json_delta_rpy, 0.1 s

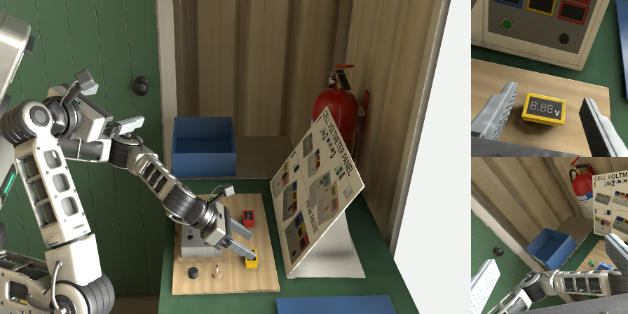R 357 -59 464, 55 80 -23, 73 -60 -32, 110. L 634 -9 67, 77 -4 -63, -5 -100 0, 66. Camera 472 -994 880, 11 86 -50, 99 -12 2

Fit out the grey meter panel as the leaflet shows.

{"left": {"position": {"x": 1.6, "y": -0.1, "z": -3.9}, "rotation": {"roll": 0.0, "pitch": 0.2, "yaw": 0.1}}}
